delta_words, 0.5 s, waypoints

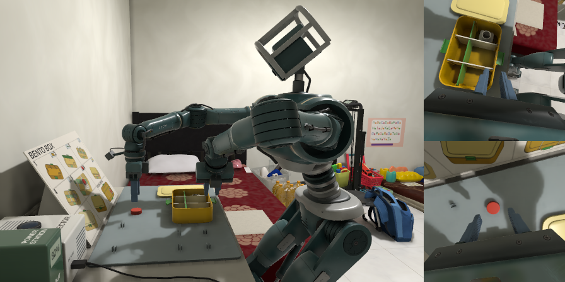R -252 350 1008, -1 100 1, -14 -1 99, 59. L 3 322 973, -8 81 59, 99 1 12, 24. Base. Camera 422, 0 16 99, 100 -1 0

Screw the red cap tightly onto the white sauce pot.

R down 4 tipaway 0 L right 0 B500500500
